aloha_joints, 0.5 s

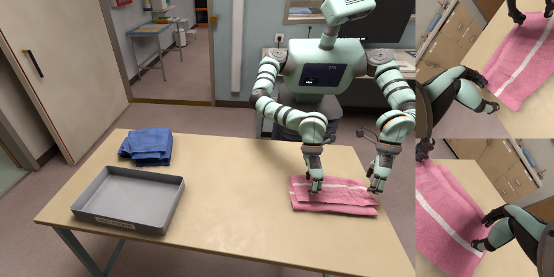R joints 84 31 -47 61 77 -89 59, 703 -106 55, -13 -2 -99, 98 13 -13, 42, tips 12 12 104, 17 67 105, 4 67 105. L joints 78 27 -36 70 74 -103 66, 671 87 59, -16 2 -99, -98 14 16, 47, tips 13 -10 105, 18 -69 106, 4 -69 105. Torso joints 158. Base. Camera 1269 -323 653, -78 -18 -60, -19 98 -5
[1.356, 0.479, -0.633, 1.224, 1.286, -1.801, 1.152, 0.58, 0.013, -0.010, 0.105, 0.018, -0.069, 0.106, 0.004, -0.069, 0.105, 1.464, 0.549, -0.829, 1.061, 1.345, -1.557, 1.034, 0.52, 0.012, 0.012, 0.104, 0.017, 0.067, 0.105, 0.004, 0.067, 0.105, 0.158, 0.000, 0.000, 0.000]

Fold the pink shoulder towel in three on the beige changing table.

[1.321, 0.499, -0.646, 1.383, 1.182, -1.778, 1.258, 0.51, 0.013, -0.012, 0.105, 0.018, -0.067, 0.105, 0.004, -0.067, 0.105, 1.399, 0.685, -0.846, 1.360, 1.292, -1.572, 1.213, 0.52, 0.012, 0.013, 0.104, 0.017, 0.067, 0.105, 0.004, 0.067, 0.104, 0.158, 0.000, 0.000, 0.000]
